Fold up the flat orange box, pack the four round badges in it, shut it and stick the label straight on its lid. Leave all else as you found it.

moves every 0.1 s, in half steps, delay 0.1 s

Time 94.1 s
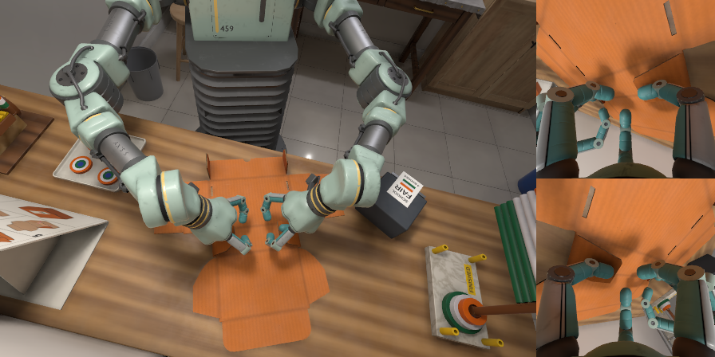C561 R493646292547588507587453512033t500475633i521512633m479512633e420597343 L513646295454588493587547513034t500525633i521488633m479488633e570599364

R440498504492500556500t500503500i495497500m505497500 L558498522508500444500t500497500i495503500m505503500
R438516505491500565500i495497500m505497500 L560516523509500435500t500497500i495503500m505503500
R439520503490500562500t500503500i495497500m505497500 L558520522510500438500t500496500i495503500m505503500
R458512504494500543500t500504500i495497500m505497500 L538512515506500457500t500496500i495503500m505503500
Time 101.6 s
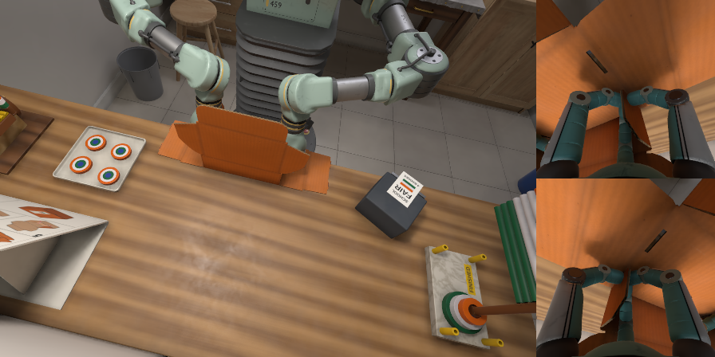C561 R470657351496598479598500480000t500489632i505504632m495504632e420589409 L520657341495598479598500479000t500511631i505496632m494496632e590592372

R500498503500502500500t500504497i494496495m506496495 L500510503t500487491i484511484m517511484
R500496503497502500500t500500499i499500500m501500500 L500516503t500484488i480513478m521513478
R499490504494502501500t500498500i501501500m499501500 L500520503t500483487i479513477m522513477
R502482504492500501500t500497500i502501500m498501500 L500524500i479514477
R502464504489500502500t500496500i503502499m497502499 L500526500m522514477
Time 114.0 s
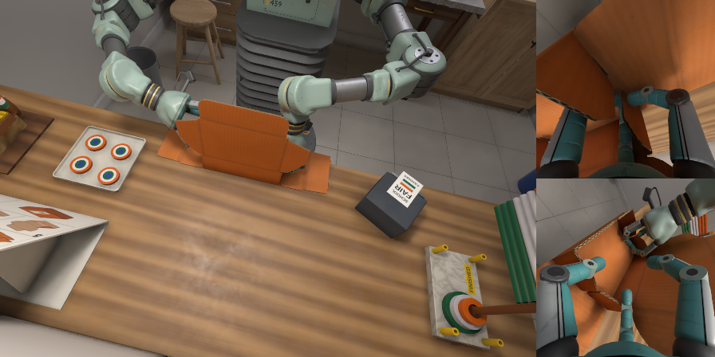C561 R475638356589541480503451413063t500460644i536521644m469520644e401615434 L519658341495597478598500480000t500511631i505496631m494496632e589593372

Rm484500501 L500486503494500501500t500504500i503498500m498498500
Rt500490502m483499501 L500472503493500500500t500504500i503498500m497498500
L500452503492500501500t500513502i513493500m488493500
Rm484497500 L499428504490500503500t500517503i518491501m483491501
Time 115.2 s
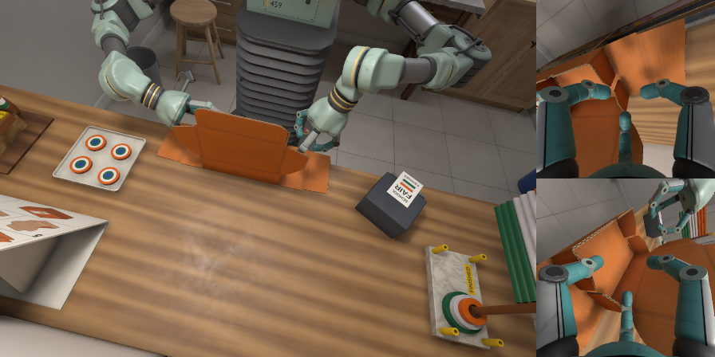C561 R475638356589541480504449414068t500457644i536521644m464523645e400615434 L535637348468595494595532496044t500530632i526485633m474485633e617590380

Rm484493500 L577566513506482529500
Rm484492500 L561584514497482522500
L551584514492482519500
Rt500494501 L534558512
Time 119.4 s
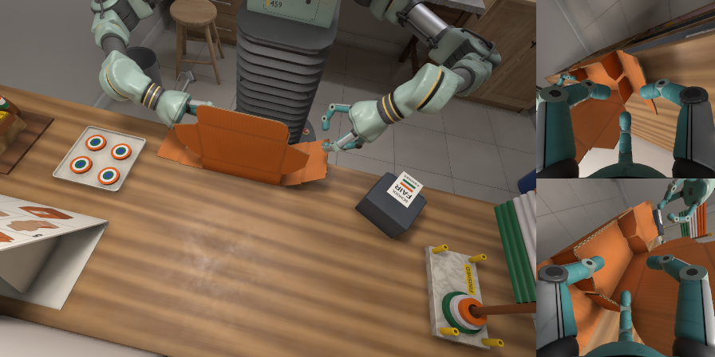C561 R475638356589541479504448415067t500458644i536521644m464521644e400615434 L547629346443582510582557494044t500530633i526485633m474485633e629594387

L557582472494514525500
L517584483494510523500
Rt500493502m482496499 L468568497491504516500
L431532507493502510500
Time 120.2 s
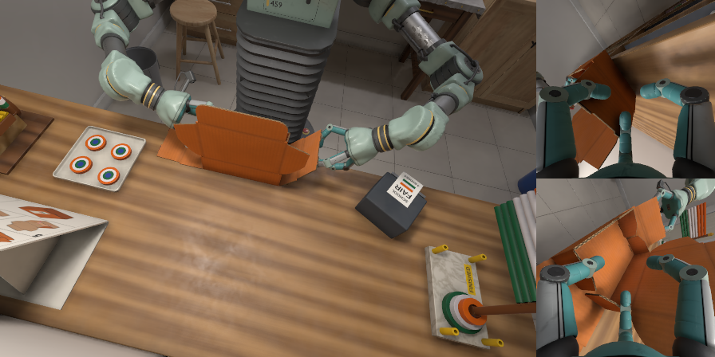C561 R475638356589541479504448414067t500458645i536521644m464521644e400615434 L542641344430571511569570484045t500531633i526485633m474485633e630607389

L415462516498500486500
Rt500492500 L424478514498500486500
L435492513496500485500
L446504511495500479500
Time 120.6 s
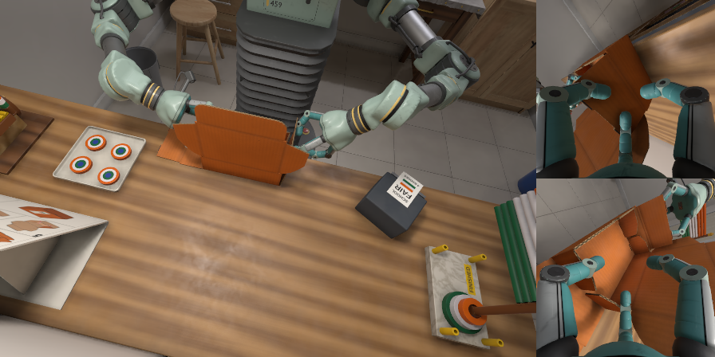C561 R475638356589541479504448414067t500458644i536521644m464521644e400615434 L526635347438578509576562482045t500531633i526485632m474485633e618601381

L455514508494498474500
L464522506493498468500
Rm483496500 L471526506494498464500i500499501
L478528504495498459500
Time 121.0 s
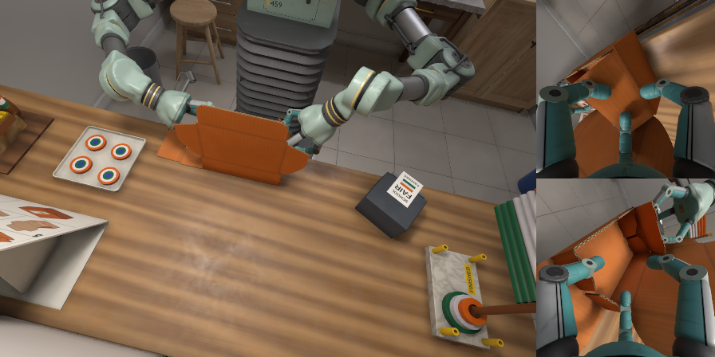C561 R476638356589541479504448415067t500458644i536521644m464521644e400615434 L520637348451587506585549481045t500531633i526485632m474485633e611597378

L484528501493498458500
L492524501493498465500
L497516500
Li501500502
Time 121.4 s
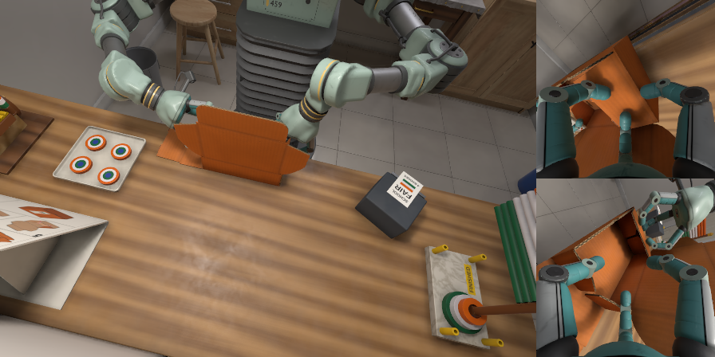C561 R475638356589541479504448415067t500458644i536521644m464521645e400615434 L518642349472596502594528480045t500531633i525484632m474485633e599590374

hold
hold
L501504498i502501502
hold
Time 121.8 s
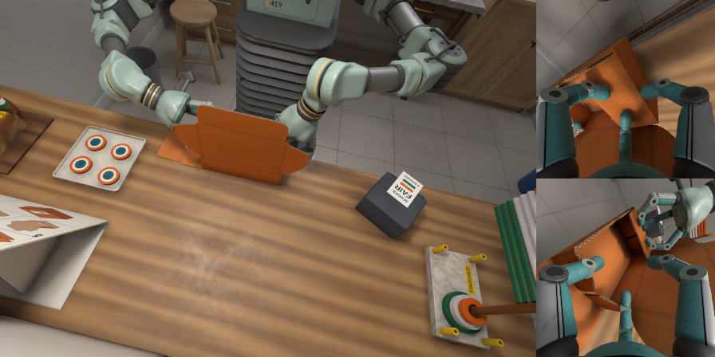C561 R475638356589541479504448415067t500459644i536521644m464521645e400615434 L518642349474596502594526481045t500531633i525484632m474485633e598589374

L501512498497500493500i502501502
L501526496493500485500
L499536494492500480500
L499540494493500478500i502502502
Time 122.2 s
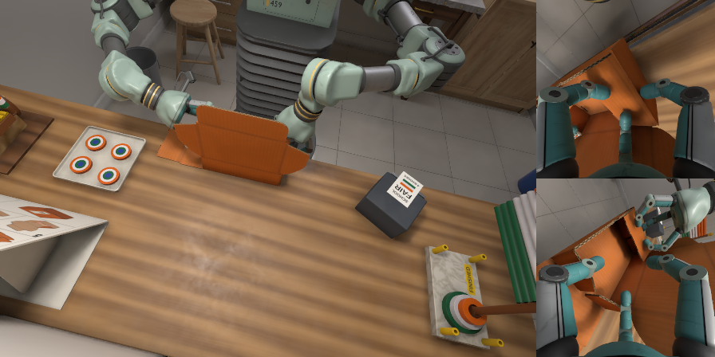C561 R475638356589541479504448415067t500459644i536521644m463521645e400615434 L518644348479598499596521480045t500531633i527484632m474485633e596588373

Rm484495500 L501538496495498479500
L501534498497498480500
L503526500496498485500
hold
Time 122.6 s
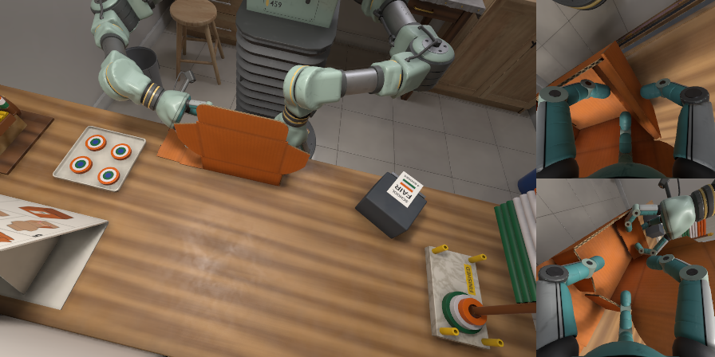C561 R475638356589541479504449414067t500458644i536521644m464521645e400615434 L518650348491600497598508481046t500531633i527484633m474485633e590588372

hold
Rm484495499
L502502501500502500500i500502500
hold
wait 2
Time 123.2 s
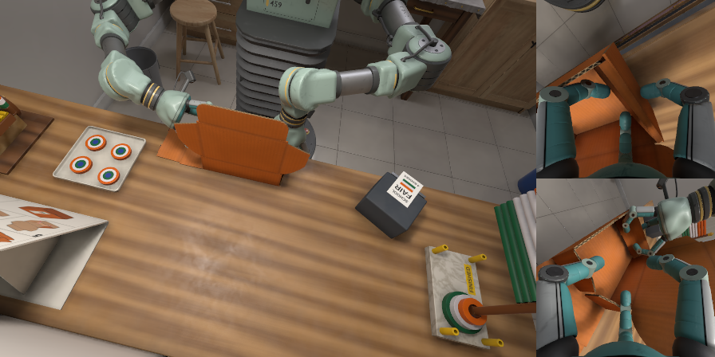C561 R475638356589541479504449414067t500458644i536521644m464521645e400615434 L518651348494600496598505481045t500531633i527484634m474485633e588587372

L502504501t500497500i497502499m504503500
L502506501500502503500
L502508501501502506500t500497500m504503500
Lt500499500i495504500m505503500
L503506500501500506500i496503500
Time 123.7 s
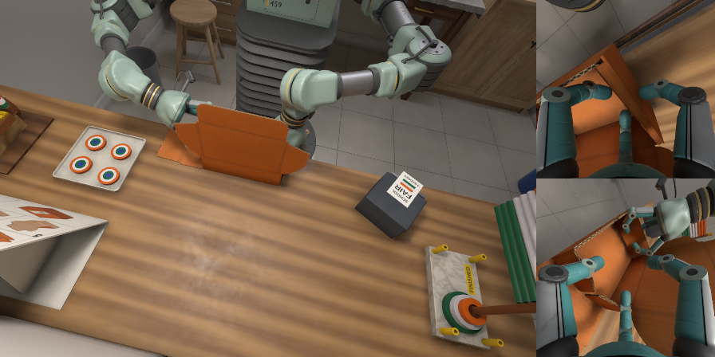C561 R475638356589541479504449414067t500458644i536521644m464521645e400615434 L518652348492600496598507480039t500528633i524486633m478487633e589588372

L503504500501500506500i496503500m505503500
L503504500501500506500i495504499m505503499
L503504500501500506500m505504499
L504504498i495504499m505504499
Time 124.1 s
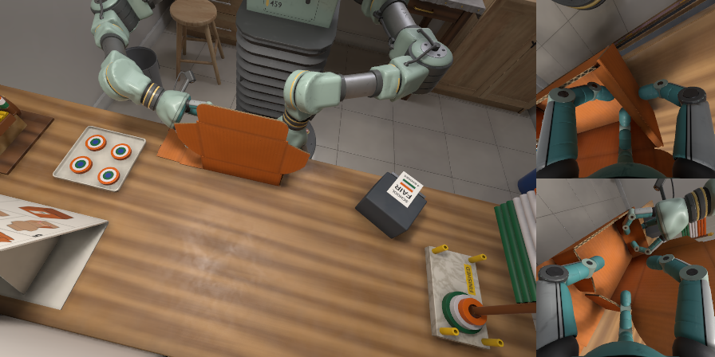C561 R475638356589541479504449414067t500458644i536521644m464521645e400615434 L518653348489599497597510480031t500528633i519488633m483489633e591590372

L506502499501500506500i496503500m504504500
L506502499i496503500m504504500
L506502499501500506500i496503500m500501500
Li495503500m500501499
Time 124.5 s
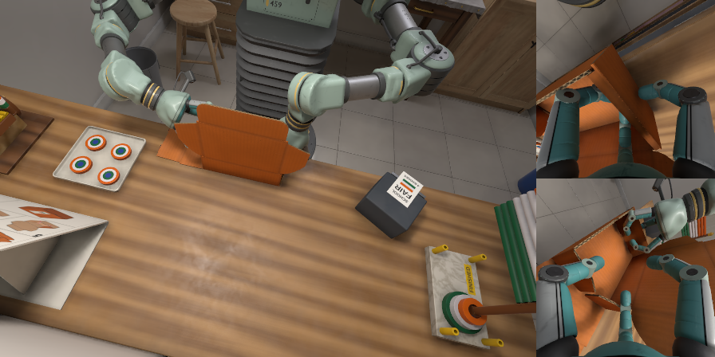C561 R475638356589541479504449414067t500458644i536521644m464521645e400615434 L519653347487599497597513480026t500528633i515491633m486491634e592591373

L504502498501500506500i495504500
L504502498i495504499
L506502499502502504500i495505499
Rm484496499 L503502500500502503500t500505501i494505499
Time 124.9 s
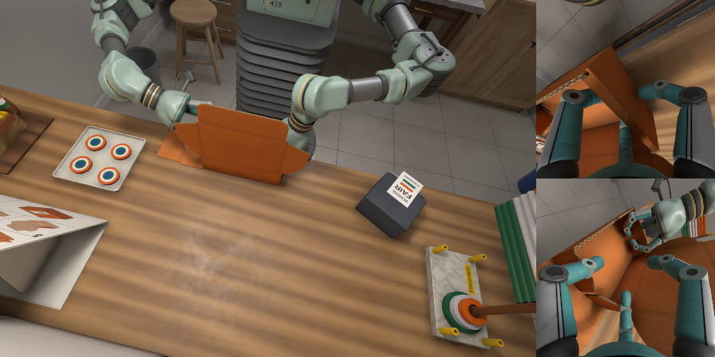C561 R475638356589541479504449414067t500458644i536521644m464521645e400615434 L519654347484599498597515480023t500528633i511492634m485491633e594592373

L503502500501500506500
L501502498i494505498
L502502497501500506500t500497499i494505495m505503497
Lt500488495i486510486m515509489
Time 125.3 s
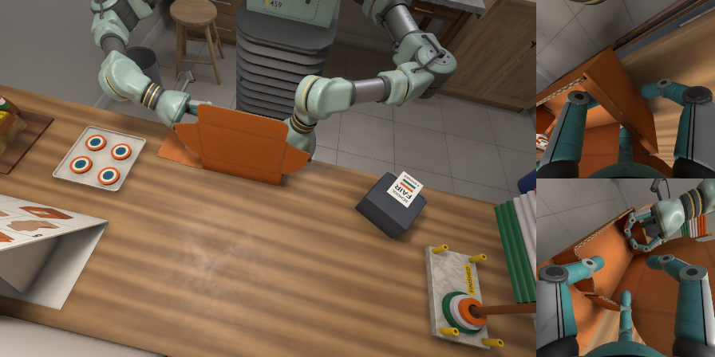C561 R475638356589541479504449414067t500458644i536521644m464521644e400615434 L519654348481598498596518480022t500532634i507495634m486492632e596594373

L502502497499500504500t500482490i479513477m522512481
L501500498500500503500t500484490i480513477m519511483
Rt500491501 Lt500485493i477512480m522511483
L501498498i477512480
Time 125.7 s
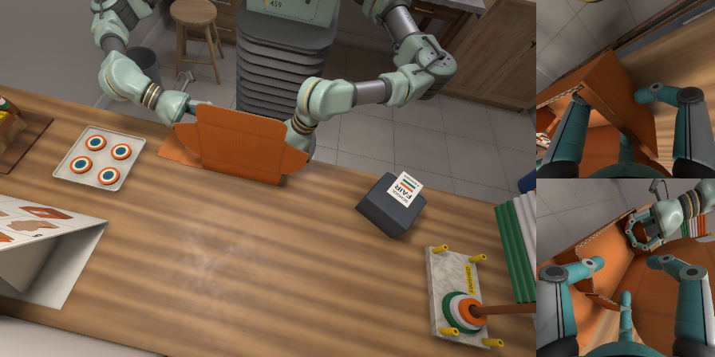C561 R475638356589541479504449414067t500458644i536521644m464521644e400615434 L519655347479598499596520480006t500522629i503499629m492498629e597594373

Lt500485492i476513478m522511481
Rm483496500 Lt500482489i475513475m524511478
Lm525512477
R501532508 L503500502t500481488
R504532512 L504500508
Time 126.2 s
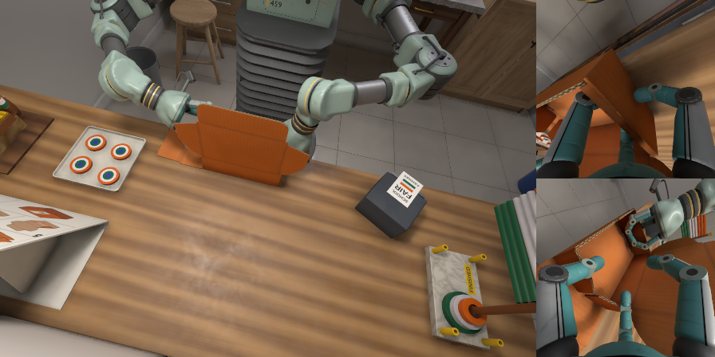C561 R475638356589541479504449414067t500459644i536521644m464521644e400615434 L519654347479598498596520480004t500521632i503500632m493499632e597594373

R504532518 L504500512
R507532522m484495500 L503502517m525512475
R507530525 L504502518
R508530523m487493500 L504502518
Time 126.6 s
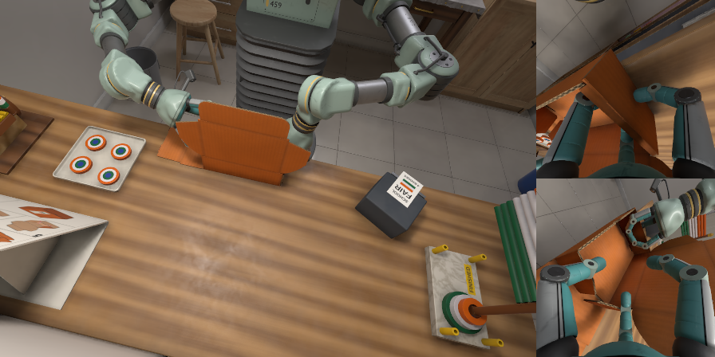C561 R475638357589541479504448415068t500461644i536521644m460523645e399615435 L520654349479598498596520480004t500521632i502500633m493499632e598594374

R508532520t500487502
Rm491490499 L500502510
R505532513t500492502i499499500m494494501
Rt500501499i492496498m507493500
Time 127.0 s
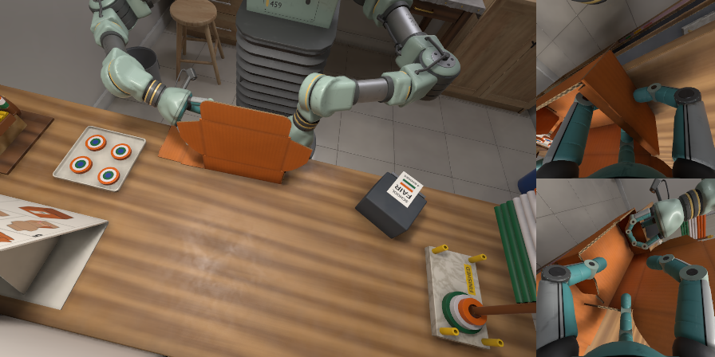C561 R476638358589541479505448415070t500462644i536521644m457525645e399615436 L520654350479598498596520480004t500521632i502500633m493499632e599594374

R504532512505502496500t500507498i486492496m516489498 L501502506502502501500
Rt500509497i483490494m520485496
Rt500501500i492495497m510489498
Rt500493503i501501501m499496501
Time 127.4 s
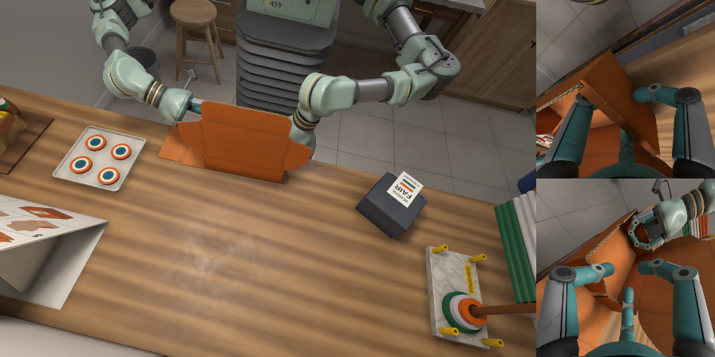C561 R476639360589541480504450413036t500476639i521512640m476518643e399616437 L520654350479598498596520480004t500521632i502500633m493499632e599594374

Rt500488504i508505503m495500499
R503514502t500486504i510506503m491502500 Lt500483488i477512475m524511477
R503502502t500486504i508505502m490503500 Lt500487492i481510482m520509484
R507488505t500486504i506503502m489503502 Lt500490494i484508486m517507487
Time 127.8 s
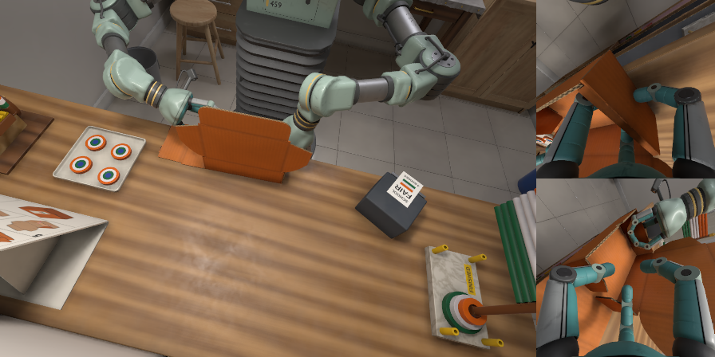C561 R476639359589541480503450413044t500473641i530517643m476516642e399616437 L520654350479598498596520480004t500521632i502500633m493499633e599594374

R530472509493496500500i504502501m490503502 Lt500492495i486507489m515505490
R558460514483490500500t500491502 Lt500493496i487506490m513504491
R588462521473482500500t500494501i504502501m495503501 Lt500494497i489505492m512504493
R604476527467478501500 Lm511503493
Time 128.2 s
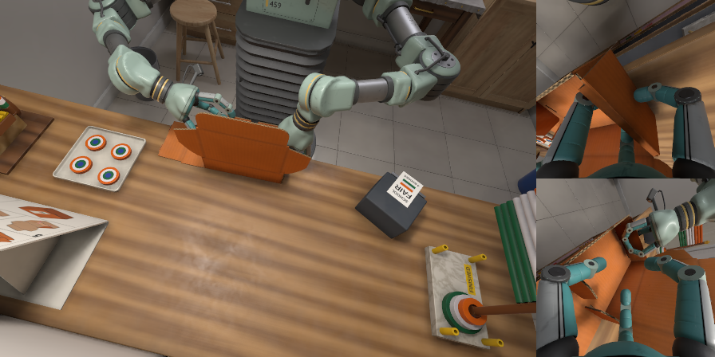C561 R482634361590540481507445417061t500461644i533519644m467519644e399615436 L520654350479598499596520480005t500521632i503500633m493499633e599594374

R593490524472480502500 Lt500495498i490504493m510503494
R556496515i501501500
R520496507m499500500 Li491504493m509502494
R502498504498500499500 Lt500496498
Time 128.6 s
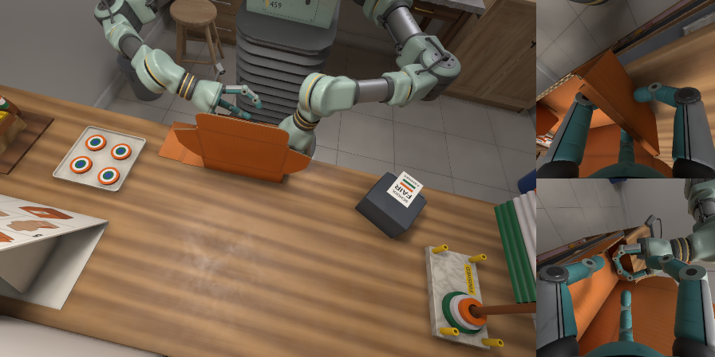C561 R496632364591538484516434427067t500458644i536521645m464521644e403616431 L520654350479598499596520480005t500521632i503500634m492499633e599594374

R500498503 Li491504494m509502495
hold
L502498501500500500500
hold
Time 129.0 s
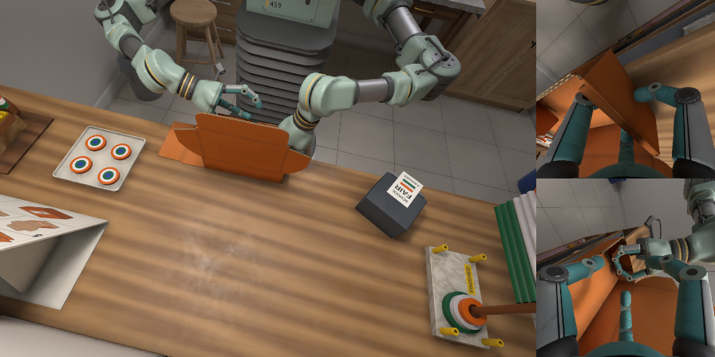C561 R496632364591538484515433427067t500458644i536521645m464521644e403617432 L520654350479598499596520480006t500521632i503499634m492498633e599594374

hold
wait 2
R530498509492494501500 L501500506
R558498514486490502500 L501502508
R584504513484490501500 L501504508
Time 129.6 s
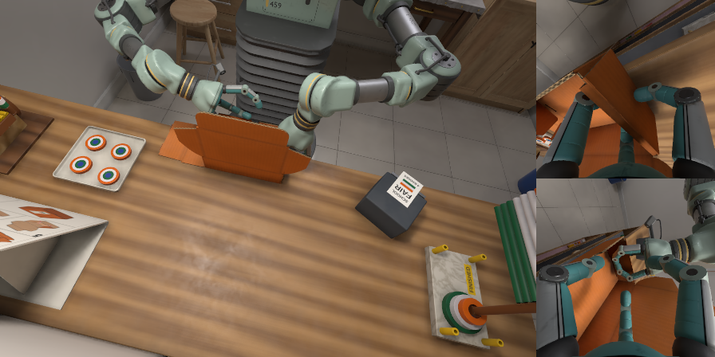C561 R497632364591538484516432428067t500458644i536521645m464521644e403617431 L520654350479598499596520480006t500521633i503500634m492498633e599594374

R589512502489494502500
R589518495 L502502504502500501500
R585518491
R570514491
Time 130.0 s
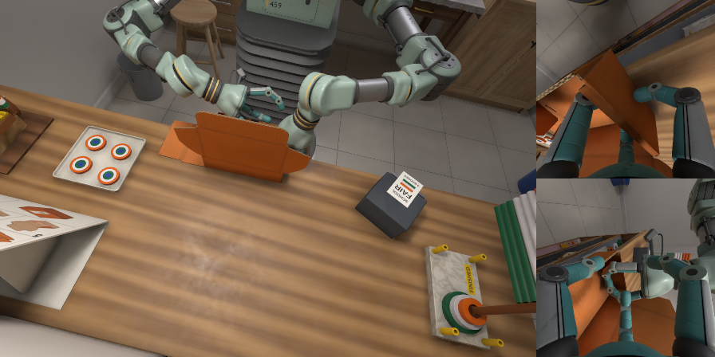C561 R513635365592538486520427434067t500458644i536521645m464521644e411619424 L520654351479598499596520479006t500521632i503499634m492498633e600594374

R556510493
R534504497
hold
hold
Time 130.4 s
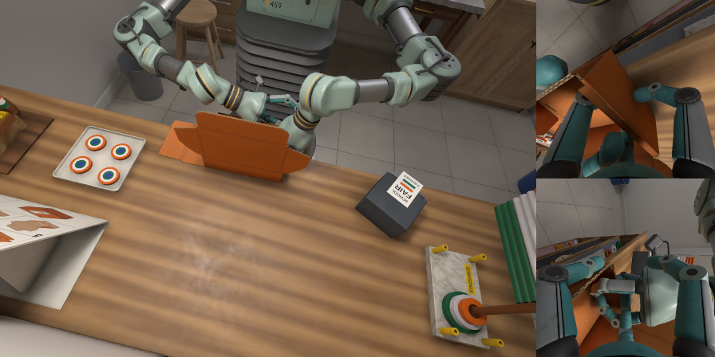C561 R524637363592538486520427434067t500458644i536521645m464521644e418621418 L520654351479598499596521480005t500521632i503499634m492498633e600594374

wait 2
R502498501
R502500501
R502504501
R500508503
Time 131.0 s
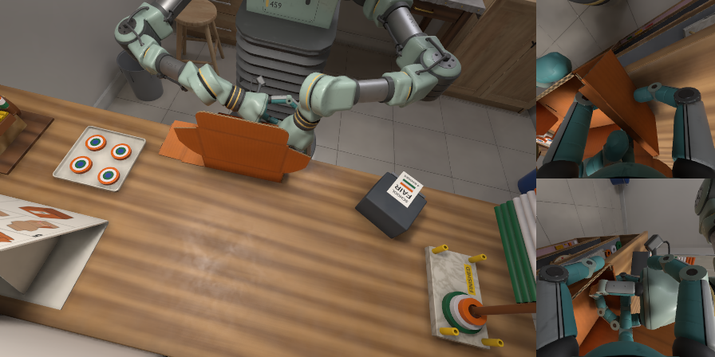C561 R524637363592538486520427434067t500458644i536521645m464521644e418621418 L520654351479598499596521480005t500521632i503499634m492498633e600594374

R500512503
R500512503
R500512503
R500514503 L500504503
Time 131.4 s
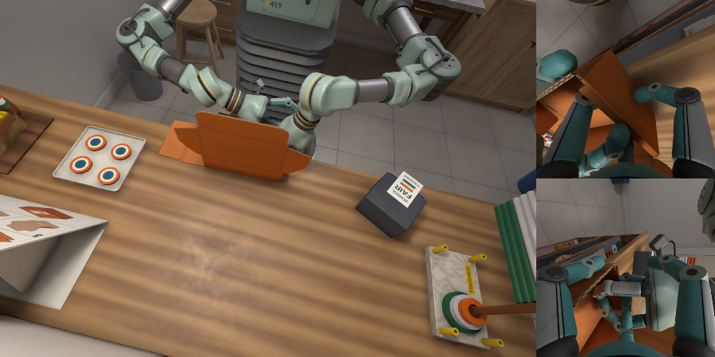C561 R524639363592538486520427435067t500458644i536521645m466523644e418622419 L520654351479598499596521480005t500521632i503499634m492498633e600594374

R500514503
R500514503m496497501
R500514503m495497501
R500514503m494496501
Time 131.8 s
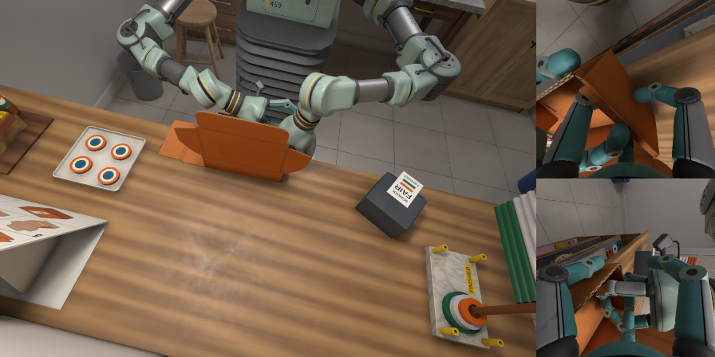C561 R524641363592537485520426435067t500458644i536521645m469526643e418623419 L520655351479598499596521480005t500521632i503499634m492498633e600595374

R500512503m493494501
Rm492493502
R500510503m491491502
Rm490491502
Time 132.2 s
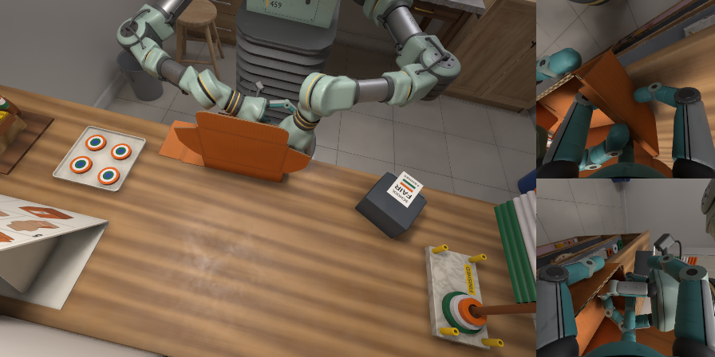C561 R524641363591538485520426435067t500458644i536521645m469528643e418623419 L520655351479598499596521480005t500521632i503499634m492498633e600595374

Rm489490502
Rm488489501
R502512501m487488501
R502516501m486488501 L500504503
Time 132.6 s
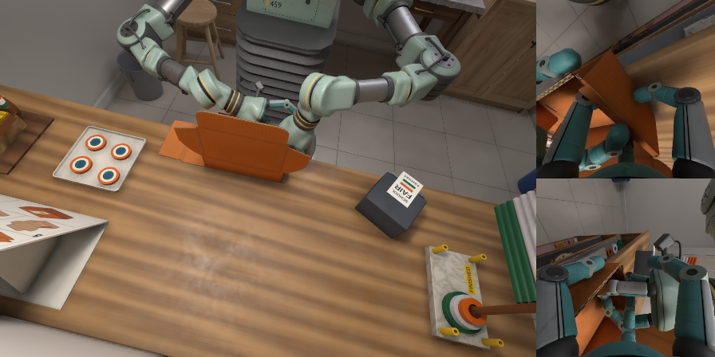C561 R523641363591537485520426436067t500458644i536521645m469527644e418623419 L520655351479598499596521480005t500521632i503499634m492498633e599595374

R500518503m486487501
Rm485487501
Rm484486501
Rt500499500m483485501
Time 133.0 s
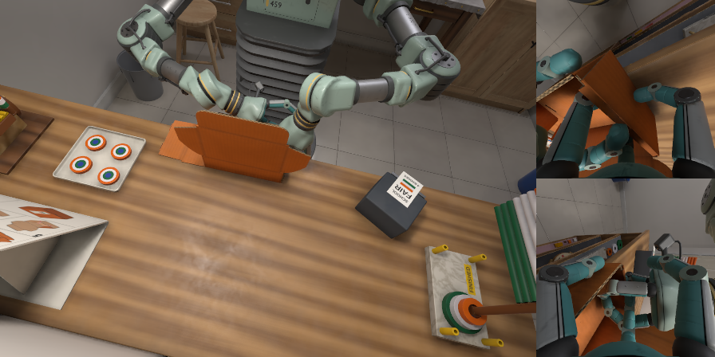C561 R524641363591537485520426436067t500458644i536521645m469527644e418624420 L520655351479598499596521480005t500521632i503499634m492498634e599595374

Rm482484501
Rm481483500
R502506504t500506495i493496490m499487491 L500502503500500497500t500498500i495502497m505501498
R501486506t500511490i490494488m504488489 L500500500499500494500t500500501i499500500m501500500
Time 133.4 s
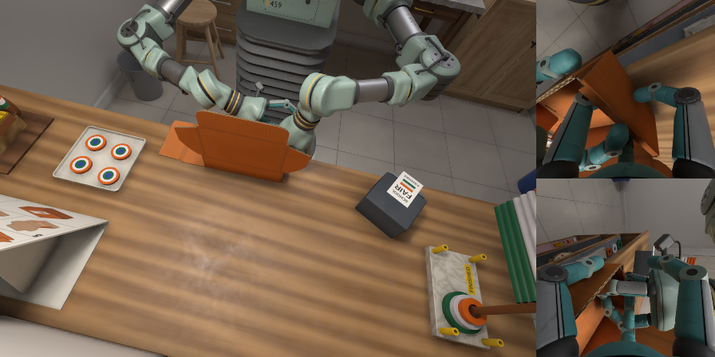C561 R524641363592537485520425437067t500458644i536521644m469526643e418624420 L520655351479598499596521480005t500521632i503499634m492498634e599595374

R500470507t500514492i495497499m503490499 L502498497499498492500t500502500i501499500m499499500
R495462511t500515495i486492497m514487496 L503496495498496489500t500503499i502499499m498499499
R472462512t500518494i477487491m524486490 L503494495496496488500t500504500i503498499m497498499
R436466514t500516494i474485485m526486485 L502492497496498488500t500508501i510495499m491494499
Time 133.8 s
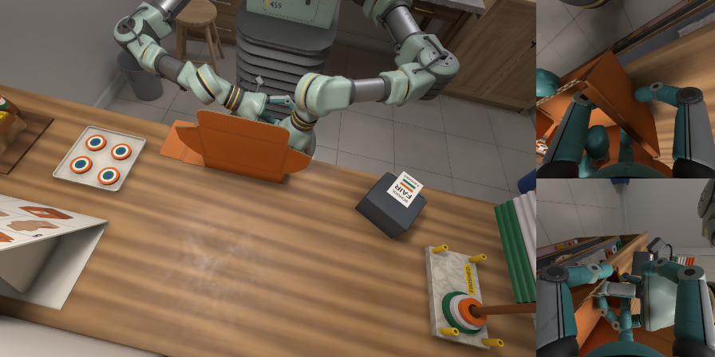C561 R523637364591538486520427434037t500475635i522513637m475514638e417621419 L521655350484599498597515481010t500523632i505498635m490497634e597593373

R405464516t500509493i485491482m523488476 L503494492496498488500t500511504i523487497m484489499
R387466518500498503500t500487501i516509503m496503495 L506496487498496489500t500512506i525486495
R384474511501500508500t500483503i522513508m483510504 L502484494501498491500t500505503i515491498
R385482507502500514500 L500466497t500499498i504497500m496497500
